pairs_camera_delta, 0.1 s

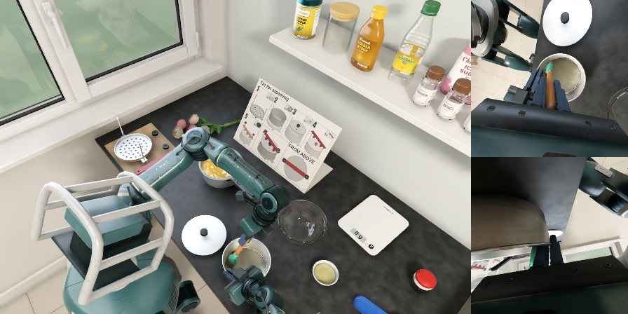R -22 367 1053, -53 -5 85, -76 48 -45, 5. L 28 250 1003, -36 67 64, 72 -23 65, 13. Base. Camera 1091, 1 -67 -75

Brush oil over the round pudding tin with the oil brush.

R: position x=+2 y=+0 z=+1 rotation rx=-0.1 ry=+0.3 rz=+0.4 grip=-5 | L: position x=-2 y=-2 z=-1 rotation rx=+0.0 ry=+0.2 rz=+1.8 grip=-13 | base forward=+0 left=+0 turn_left=+0.0
